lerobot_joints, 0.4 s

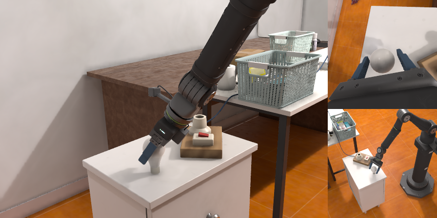R joints -88 55 89 77 14 -97, -13 655 62, -22 53 -82, 92 38 0, 80. Camera -519 27 450, 63 71 -32, 74 -67 -4
{"j1.pos": -88.2, "j2.pos": 54.9, "j3.pos": 89.1, "j4.pos": 76.8, "j5.pos": 14.1, "j6.pos": -96.8, "grip.pos": 73}

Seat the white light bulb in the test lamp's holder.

{"j1.pos": -88.4, "j2.pos": 55.7, "j3.pos": 88.4, "j4.pos": 77.6, "j5.pos": 14.0, "j6.pos": -97.5, "grip.pos": 73}
